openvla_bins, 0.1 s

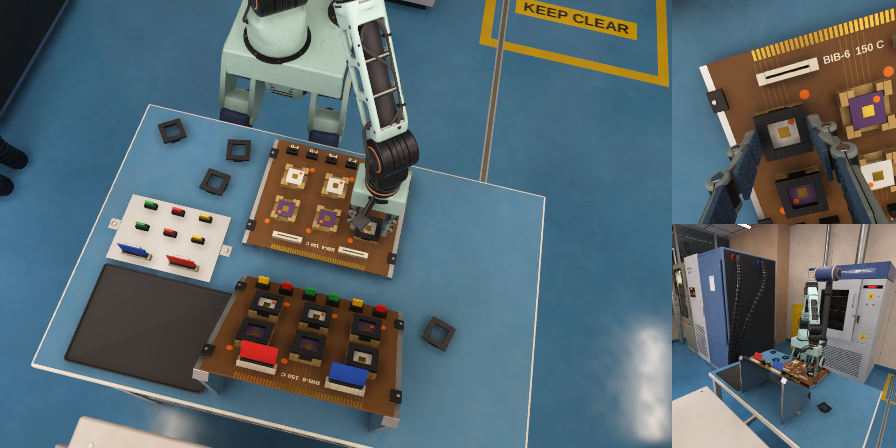R 70 0 1107, -7 41 91, -97 -23 3, 51. Base. Camera 1918, 7 -40 -91

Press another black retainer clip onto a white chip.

128 128 128 128 128 128 122 128 128 128
